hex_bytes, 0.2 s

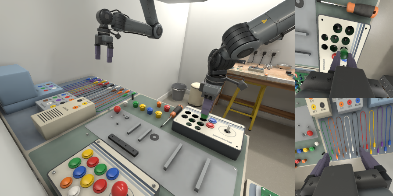R -244 177 780, -10 99 -14, -80 0 60, 94. L 258 301 470, 0 100 0, 61 0 79, 23. Base. Camera 400, 2 48 88, 100 -4 0

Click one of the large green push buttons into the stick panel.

8008008008008008000007FD80289B8017FF7F2FEB800800800
